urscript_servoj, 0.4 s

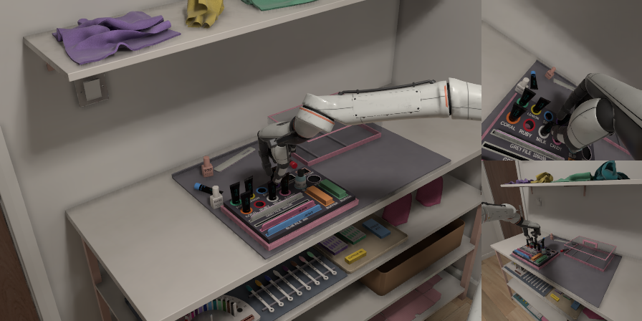R joints -16 16 85 -54 61 46, 735 94 126, 9 -5 -99, 87 -49 11, 4, tips 21 48 177, 22 85 178, 9 62 103, -14 57 93, -30 56 84. Torso joints 297. Base. Camera 153 1184 931, 45 -72 -52, -86 -51 -5
servoj([-0.2823, 0.2798, 1.4919, -0.9470, 1.0575, 0.8069])
rq_move(247)
set_thumb([0.021, 0.048, 0.177])
set_index([0.022, 0.085, 0.178])
set_middle([0.009, 0.062, 0.103])
set_ring([-0.014, 0.057, 0.093])
set_little([-0.030, 0.056, 0.084])
set_torso([0.297])
set_base([0.000, 0.000, 0.0000])

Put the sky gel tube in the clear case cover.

servoj([-0.2820, 0.2773, 1.4528, -0.9389, 1.0989, 0.7604])
set_middle([0.009, 0.062, 0.105])
set_ring([-0.014, 0.058, 0.094])
set_little([-0.030, 0.056, 0.085])
